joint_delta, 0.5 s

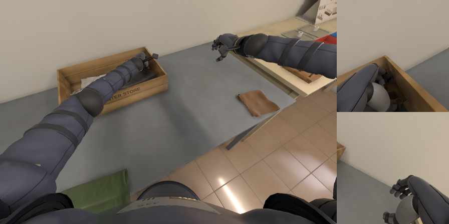R joints 99 49 -109 89 43 -27 62, 721 -233 192, 43 11 -90, 87 21 44, 45, tips 15 17 125, 21 77 126, 4 77 126, -13 78 121, -27 80 110. L joints 68 8 -71 31 18 -26 77, 847 131 40, 45 -23 -87, -88 -30 -37, 23, tips 15 -21 124, 15 -74 125, 6 -43 75, -10 -40 67, -21 -39 60. Torso joints 651. Base. Head 0 55. Camera 122 0 551, 57 0 -82, 0 -100 0

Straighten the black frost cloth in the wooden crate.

R500498499497502502499501t500500500i500500500m500500500r500500500l500500500 L494486502470489519506501t500500500i500500500m500500499r500500500l500500500 B500500500 E500500
